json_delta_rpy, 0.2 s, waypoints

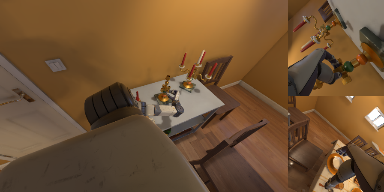R 487 -391 1321, 0 0 -100, 100 0 0, 96, tips 15 -12 123, 21 106 124, 4 106 125, -13 107 122, -28 104 102. L 524 544 930, -19 98 -9, -98 -19 0, 12, tips 15 -27 125, 22 -54 125, 9 -55 124, -10 -42 56, -22 -41 51. Base. Head 66 50. Camera 80 70 1600, 26 59 -77, 92 -40 0

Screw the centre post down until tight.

{"right": {"position": {"x": 0.7, "y": 0.2, "z": -0.2}}, "left": {"position": {"x": 1.6, "y": -0.5, "z": 0.1}, "rotation": {"roll": 0.0, "pitch": 0.0, "yaw": -0.3}, "grip": 0.00, "thumb": {"thumb_x": 4.5, "thumb_y": -37.3, "thumb_z": -15.7}, "index": {"index_x": -1.4, "index_y": 12.5, "index_z": -5.1}, "middle": {"middle_x": -4.5, "middle_y": 15.0, "middle_z": -8.0}, "ring": {"ring_x": -0.3, "ring_y": -0.3, "ring_z": -0.3}, "little": {"little_x": 0.4, "little_y": -0.1, "little_z": -0.1}}, "head": {"pan": -0.1, "tilt": 0.0}}
